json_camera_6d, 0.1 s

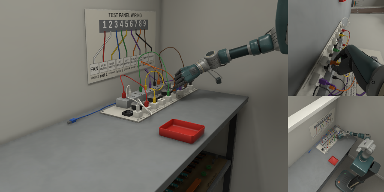R 156 -45 1362, -66 49 57, -55 22 -81, 4, tips 16 33 124, 16 59 125, 7 45 63, -10 42 56, -22 42 51. Base. Camera 399, 1 -96 -28
{"arm": {"position": [0.156, -0.045, 1.362], "rotation": [0.521, 0.844, -0.126, -0.546, 0.216, -0.810], "gripper": 0.004, "thumb": [0.016, 0.033, 0.124], "index": [0.016, 0.059, 0.125], "middle": [0.007, 0.045, 0.063], "ring": [-0.010, 0.042, 0.056], "little": [-0.022, 0.042, 0.051]}, "base": [0.000, 0.000, 0.000]}

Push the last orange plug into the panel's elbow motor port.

{"arm": {"position": [0.156, -0.040, 1.364], "rotation": [0.521, 0.844, -0.126, -0.546, 0.216, -0.809], "gripper": 0.000, "thumb": [0.017, 0.044, 0.120], "index": [0.018, 0.046, 0.121], "middle": [0.007, 0.045, 0.063], "ring": [-0.010, 0.042, 0.056], "little": [-0.022, 0.042, 0.051]}, "base": [0.000, 0.000, 0.000]}
